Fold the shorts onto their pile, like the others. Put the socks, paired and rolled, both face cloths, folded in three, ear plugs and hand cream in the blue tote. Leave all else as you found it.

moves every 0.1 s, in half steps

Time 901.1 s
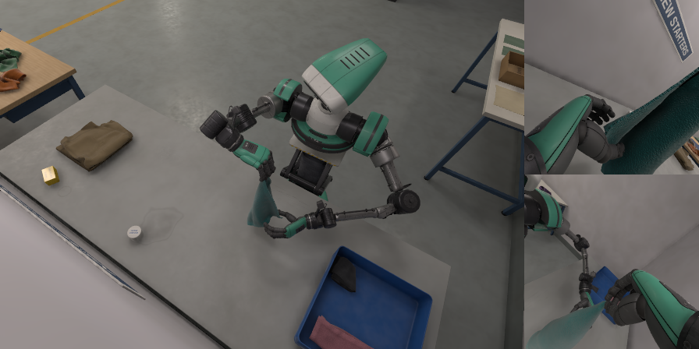C555 R510677374524597490591474467000t517544622i521558626m505553623r488551622l473554610e489687446 L520740365415521549550501587050t515485624i521421625m504421625r487420622l473418609e656734383

L503498503500498500500t500498500i500503500m500503500r500503500l500502500
L503498503500496500500t501495500i500502500m500501500r500505500l500506500
L504500505500492500500t500497500m500502500r500502500l500501500
L504498505500490500500t500495500i500504500m500505500r500506500l500504500
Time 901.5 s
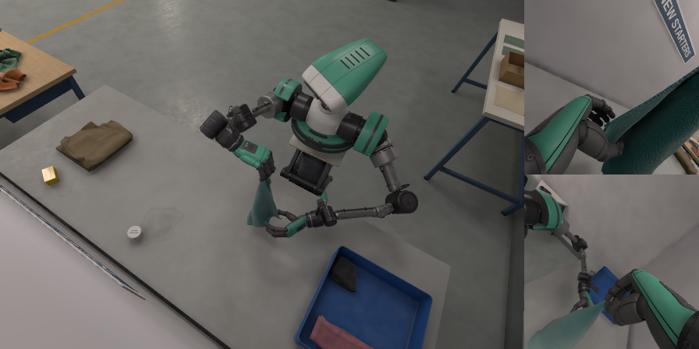C555 R510677374524597490591474467000t517544622i521558626m505553623r488551622l473554610e489687446 L521740365413521545546501589044t515482625i521423625m504423625r487424622l473421609e656737384

L504498505500490500500t500496500l500504500
L503498503500490500500t500496500i500505500m500505500r500506500l500504500
L503500503501490502500t500496500i500504500m500505500r500504500l500504500
L505500503500490500500t500496500i500504500m500505500r500505500l500504500
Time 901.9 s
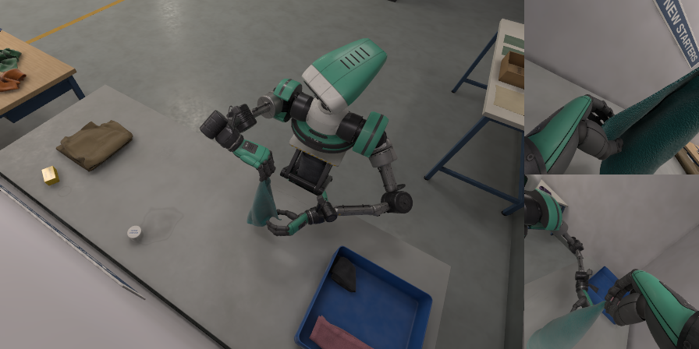C555 R510677374524597490591474467000t517544622i521558626m505553623r488551622l473554610e489687446 L521740365410521538539500592032t515477625i521429625m504430625r487431622l473427609e656745389

L504500505500490500500t500496500i500504500m500505500l500504500
L504498505500490500500t500495500i500504500m500505500r500504500l500505500
L501498504500492500500t500495500i500504500m500504500r500503500l500505500
L501498504500492500500t500495500i500504500m500505500r500504500l500505500
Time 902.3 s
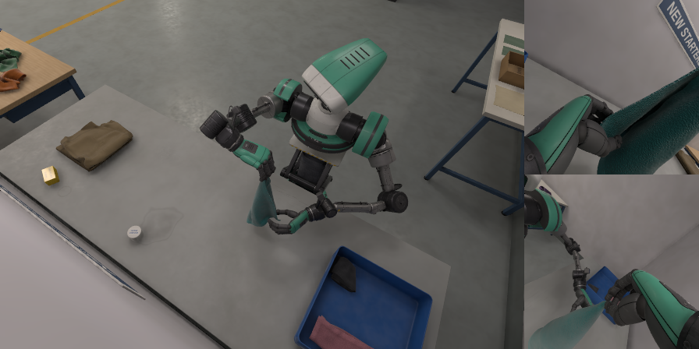C555 R510677374524597490591474467000t517544622i521558626m505553623r488551622l473554610e489687446 L522740366408521532533500594021t515471625i521434625m504436625r487436622l473433609e655750393

L501500504500492500500t500496500i500504500l500504500
L502498506498492501500t500495500i500504500m500504500r500504500l500505500
L502498506498494501500i500504500m500503500
L501498504500494500500t500495500i500504500m500504500r500505500l500505500e496510508
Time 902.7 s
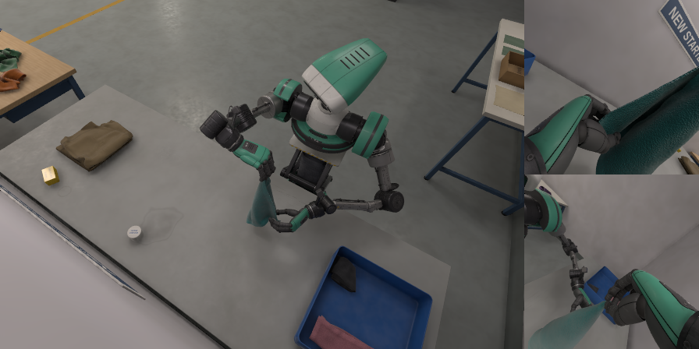C555 R510677374524597490591474467000t517544622i521558626m505553623r488551622l473554610e489687446 L522740366406521527528501596011t515466625i521439625m504441625r487440622l473438609e654755396

L503500503501494502500i500504500l500503500e498508507
L503500503501494502500t500495500i500505500m500505500r500505500l500505500e498510510
Lt499495500i500505500m500505500r500506500l500506500e495508507
L500498503t499495500i500505500m500505500r500506500l500506500
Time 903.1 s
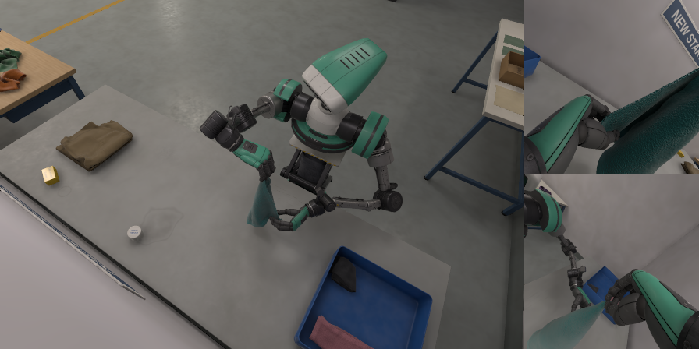C555 R510677374524597490591474467000t517544622i521558626m505553623r488551622l473554610e489687446 L523740367405521524524500597002t515461625i521443626m504445626r487447622l472445610e653756398

Lt500493500i500506500m500506500r500506499l500506500
Lt500492499i500507499m500507499r500506499l500505500
Lt500497498i500508498m500508498
Lt500492497i499506498m500505497
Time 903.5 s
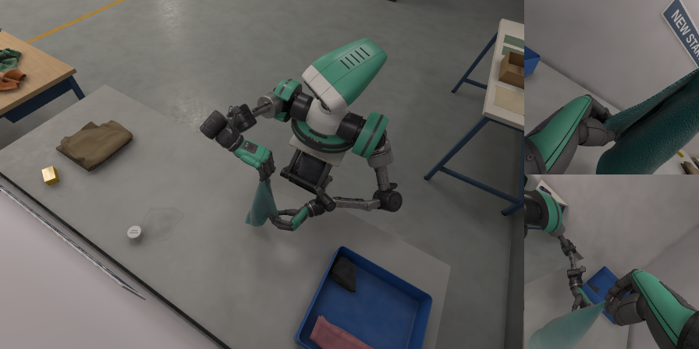C555 R510677374524597490591474467000t517544622i521558626m505553623r488551622l473554610e489687446 L523740367405520524525500597001t515463626i522446626m503449627r487453621l472450610e653757398

Lt500482495i499510497m501507497
Lt501475493i498512496m501508497
Lt502473491i498514495m501509496
hold
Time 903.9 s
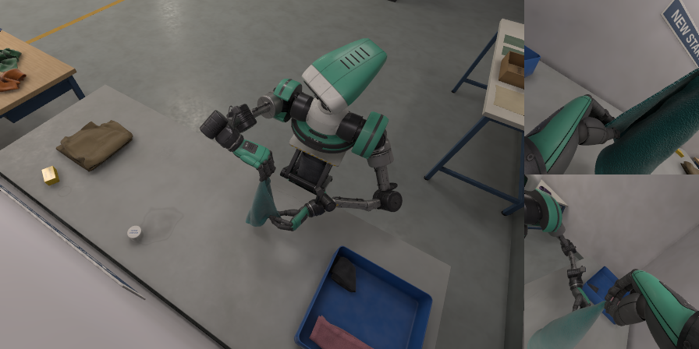C555 R510677374524597490591474467000t517544622i521558626m505553623r488551622l473554610e489687446 L523740367405520524525500597000t515461626i520446627m503449627r487453621l472451610e653757398

L500498500t502474491i499515494m501510495
hold
hold
hold
